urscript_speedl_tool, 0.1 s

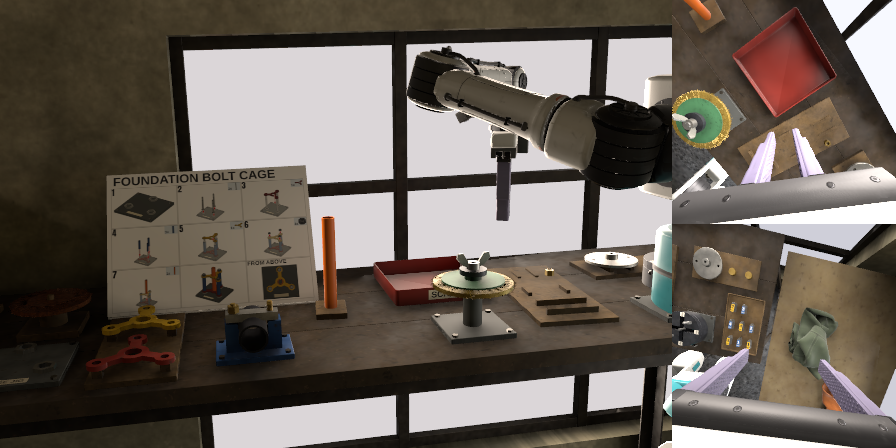R 997 148 1331, 0 100 0, 97 0 23, 128. L 329 296 1341, -1 100 -1, 28 1 96, 32. Base. Camera 471, -1 22 97, 100 3 0

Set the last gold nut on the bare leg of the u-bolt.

speedl(in_tool([0.000, 0.000, 0.000, 0.00, 0.00, 0.00]), a=5) # right
rq_move(0) # right
speedl(in_tool([-0.139, 0.203, 0.104, 0.00, 0.00, 0.00]), a=5) # left
rq_move(192) # left
set_base([0.000, 0.000, 0.00])
